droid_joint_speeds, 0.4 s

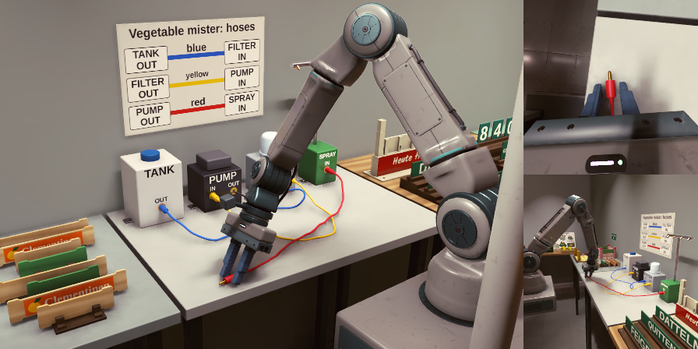R joints 0 37 25 122 42 22 -117, 436 261 865, -7 49 -87, 99 14 0, 26. Torso joints 525. Camera -408 799 1490, 75 -55 -37, -58 -81 1

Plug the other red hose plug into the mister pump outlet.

[0.00, 0.00, 0.00, 0.00, 0.00, 0.00, 0.00, 1.00, 0.000]
